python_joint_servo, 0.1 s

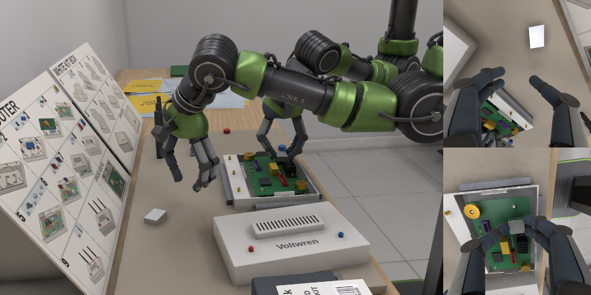R joints -33 -9 120 -21 -78 -148, 413 -51 66, -2 0 -100, -100 1 2, 21, tips 0 -20 145, 12 18 147, -12 18 147. L joints -9 21 87 21 -76 147, 630 95 86, -2 1 -100, 73 -68 -2, 40, tips 0 29 145, 12 -28 146, -12 -28 147. Torso joints 595. Base. Camera 643 804 435, -10 -92 -38, -99 11 -1
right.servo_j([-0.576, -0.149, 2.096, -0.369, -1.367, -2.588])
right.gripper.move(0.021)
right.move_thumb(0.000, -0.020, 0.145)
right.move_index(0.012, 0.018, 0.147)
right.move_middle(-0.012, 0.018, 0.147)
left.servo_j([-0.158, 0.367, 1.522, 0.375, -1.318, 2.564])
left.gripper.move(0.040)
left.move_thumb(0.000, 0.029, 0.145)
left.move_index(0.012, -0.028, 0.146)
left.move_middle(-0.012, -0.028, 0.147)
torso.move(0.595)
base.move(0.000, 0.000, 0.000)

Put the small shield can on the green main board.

right.servo_j([-0.573, -0.150, 2.096, -0.365, -1.364, -2.588])
right.gripper.move(0.006)
right.move_thumb(0.000, -0.008, 0.141)
right.move_index(0.012, 0.009, 0.143)
right.move_middle(-0.012, 0.010, 0.144)
left.servo_j([-0.129, 0.474, 1.325, 0.284, -1.173, 2.694])
left.move_thumb(0.000, 0.029, 0.146)
left.move_index(0.012, -0.029, 0.147)
left.move_middle(-0.012, -0.029, 0.146)
